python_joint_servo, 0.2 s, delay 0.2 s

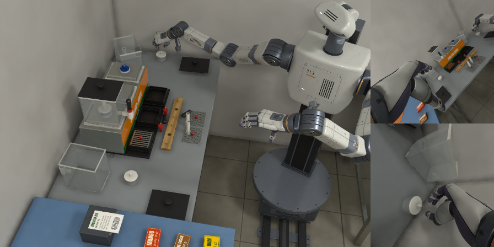R joints -29 47 98 51 26 -52 -50, -66 -944 94, -42 -33 -85, 59 -81 1, 25, tips 14 27 124, 23 66 125, 6 67 125, -10 40 66, -22 39 60. L joints 85 7 -42 69 97 -82 -30, 573 -88 458, 0 -36 -93, 0 93 -36, 96, tips 15 12 123, 21 -106 124, 4 -106 125, -13 -107 122, -28 -104 102. Torso joints 620. Base. Camera 1542 194 1527, -59 -35 -73, -52 85 1
right.servo_j([-0.506, 0.815, 1.707, 0.895, 0.462, -0.901, -0.865])
right.gripper.move(0.025)
right.move_thumb(0.014, 0.027, 0.124)
right.move_index(0.023, 0.066, 0.125)
right.move_middle(0.006, 0.067, 0.125)
right.move_ring(-0.010, 0.040, 0.066)
right.move_little(-0.022, 0.039, 0.060)
left.servo_j([1.475, 0.128, -0.732, 1.199, 1.688, -1.426, -0.532])
left.gripper.move(0.096)
left.move_thumb(0.015, 0.012, 0.123)
left.move_index(0.021, -0.106, 0.124)
left.move_middle(0.004, -0.106, 0.125)
left.move_ring(-0.013, -0.107, 0.122)
left.move_little(-0.028, -0.104, 0.102)
torso.move(0.620)
base.move(0.000, 0.000, 0.000)

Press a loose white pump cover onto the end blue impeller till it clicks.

right.servo_j([-0.477, 0.812, 1.670, 0.820, 0.460, -0.824, -0.884])
right.move_thumb(0.015, 0.027, 0.124)
right.move_little(-0.021, 0.039, 0.060)
